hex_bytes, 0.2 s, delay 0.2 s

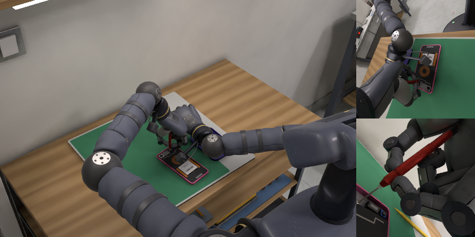R 12 961 1091, -26 64 73, -52 -72 45, 0, tips 35 65 102, 21 42 64, 5 40 64, -10 38 59, -22 38 55. L -5 952 949, -21 97 9, -98 -21 -5, 0, tips 17 -36 107, 19 -57 108, 6 -45 63, -10 -43 56, -22 -42 51. Base. Camera 1796, 2 66 75, 100 -2 0

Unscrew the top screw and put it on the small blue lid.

800800800800800800FFF8008008008008008008008008008008008008008008007FF7FC8127F1824760FFF800800800800800800800800800800800800800800800800800800
